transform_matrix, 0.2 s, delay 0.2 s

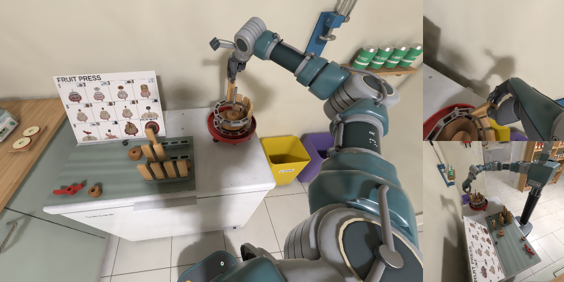R 647 -406 251, 3 0 -100, 92 -40 3, 7, tips 15 36 124, 24 57 126, 6 58 125, -9 40 61, -20 38 55. Base. Camera 122 -40 608, 56 -29 -77, -46 -89 0
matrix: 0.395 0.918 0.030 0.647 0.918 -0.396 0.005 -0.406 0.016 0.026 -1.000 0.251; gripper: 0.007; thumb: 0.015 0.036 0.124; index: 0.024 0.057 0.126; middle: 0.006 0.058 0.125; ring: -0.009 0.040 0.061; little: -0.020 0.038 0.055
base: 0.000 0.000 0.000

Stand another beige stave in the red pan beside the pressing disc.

matrix: 0.396 0.918 0.033 0.647 0.918 -0.396 0.014 -0.407 0.026 0.024 -0.999 0.199; gripper: 0.000; thumb: 0.017 0.053 0.118; index: 0.022 0.047 0.122; middle: 0.005 0.051 0.122; ring: -0.010 0.040 0.061
